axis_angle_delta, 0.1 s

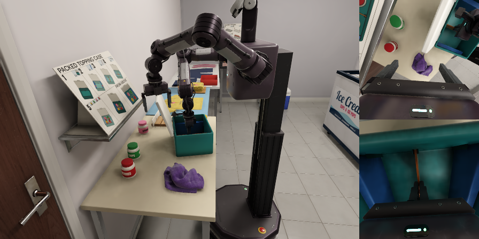R 365 -50 69, 0 0 -100, 8 -100 0, 3. L 520 142 341, 0 0 -100, -94 -34 0, 110. Base. Camera 397 1132 736, 2 -90 -43, -100 1 -5

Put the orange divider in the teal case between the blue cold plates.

right position: 0.0 0.0 -0.3; rotation: -0.97 -0.17 -0.18 0.3; gripper: 0.0
left position: 0.0 0.0 0.0; rotation: 0.95 0.29 0.07 0.1
base: 0.0 0.0 0.0
